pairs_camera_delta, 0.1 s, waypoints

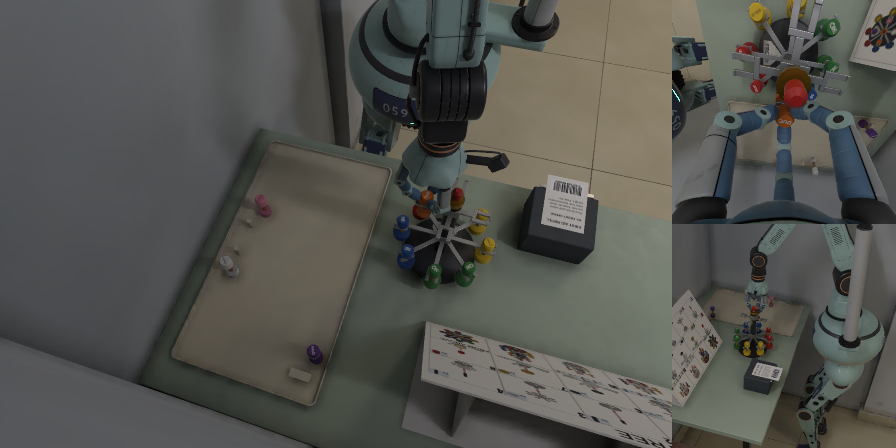R 152 -49 795, 6 44 89, -65 70 -30, 17, tips 0 -16 146, 16 8 146, -14 9 146. Base. Camera 1677, -7 -45 -89

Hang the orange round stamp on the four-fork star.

position x=+0 y=+2 z=+1 rotation rx=-0.1 ry=+0.0 rz=-0.6 grip=-14 thumb thumb_x=+0 thumb_y=+9 thumb_z=-4 index index_x=-12 index_y=-6 index_z=-6 middle middle_x=+11 middle_y=-7 middle_z=-6 | base forward=+0 left=+0 turn_left=+0.0
